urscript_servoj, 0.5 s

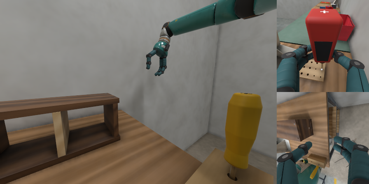R joints 130 91 -102 74 -47 89 -80, 531 -390 261, 2 41 -91, -2 -91 -42, 54, tips 0 -36 145, 12 35 147, -12 35 147. L joints 121 65 -119 70 -115 101 35, 576 557 191, -13 89 -44, 99 15 -1, 35, tips 0 26 145, 12 -27 146, -12 -26 146. Torso joints 407. Base. Camera 176 -52 215, 82 -56 -14, -57 -83 0
servoj([2.2684, 1.5849, -1.7769, 1.2839, -0.8178, 1.5583, -1.3958]) # right
rq_move(146) # right
set_thumb([0.000, -0.036, 0.145]) # right
set_index([0.012, 0.035, 0.147]) # right
set_middle([-0.012, 0.035, 0.147]) # right
servoj([2.1140, 1.1400, -2.0739, 1.2228, -2.0022, 1.7636, 0.6043]) # left
rq_move(184) # left
set_thumb([0.000, 0.026, 0.145]) # left
set_index([0.012, -0.027, 0.146]) # left
set_middle([-0.012, -0.026, 0.146]) # left
set_torso([0.407])
set_base([0.000, 0.000, 0.0000])

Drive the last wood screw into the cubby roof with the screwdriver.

servoj([2.2679, 1.5859, -1.7771, 1.2849, -0.8175, 1.5577, -1.3963]) # right
set_index([0.012, 0.036, 0.147]) # right
servoj([2.0946, 1.1316, -2.0716, 1.2194, -2.0027, 1.7554, 0.6190]) # left
rq_move(214) # left
set_thumb([0.000, -0.009, 0.129]) # left
set_index([0.012, 0.004, 0.133]) # left
set_middle([-0.012, 0.005, 0.133]) # left
